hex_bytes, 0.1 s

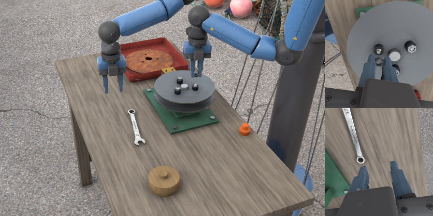R -174 843 1294, 0 100 0, -97 0 -23, 42. L 130 808 1346, 1 100 0, -100 1 -8, 16. Base. Camera 994, 0 58 81, 100 -1 0

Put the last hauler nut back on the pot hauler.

8008008008008008008E480280081A7FF7FF7DDFEE800800800
